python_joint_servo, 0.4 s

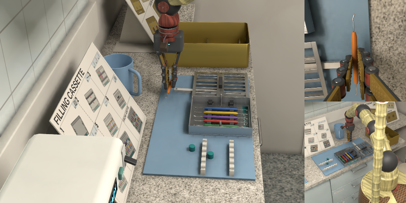R joints 31 60 16 48 0 55 77, 714 -405 56, 0 0 -100, 95 -31 0, 9. Torso joints 387. Camera 934 1060 884, -9 -85 -52, -99 13 -4
arm.servo_j([0.535, 1.053, 0.283, 0.838, -0.002, 0.960, 1.349])
arm.gripper.move(0.009)
torso.move(0.387)

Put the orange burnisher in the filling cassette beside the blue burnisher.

arm.servo_j([0.521, 0.820, 0.394, 1.074, 0.002, 0.848, 1.885])
arm.gripper.move(0.000)
